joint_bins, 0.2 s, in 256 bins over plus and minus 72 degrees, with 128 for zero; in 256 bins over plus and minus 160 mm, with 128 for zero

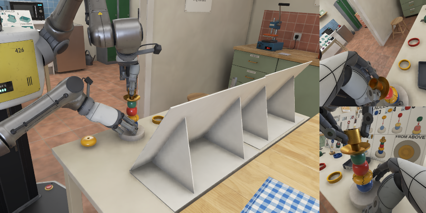R joints 62 31 -52 112 -143 69 -82, 558 127 41, 2 65 -76, 100 0 3, 78, tips 11 4 134, 26 98 136, 7 98 135, -11 43 72. L joints 139 26 -138 90 152 -90 171, 574 155 180, 0 1 -100, 64 -77 -1, 24, tips 15 -28 134, 27 -68 136, 6 -67 136, -11 -46 60. Torso joints 637. Base. Camera 1055 -494 473, -45 80 -40, 86 51 5

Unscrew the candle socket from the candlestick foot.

128 128 128 128 128 128 128 189 128 128 128 128 128 128 128 129 128 128 128 128 131 135 135 148 102 139 112 72 127 131 128 127 125 128 128 123 128 128 128 128 129 128 128 128
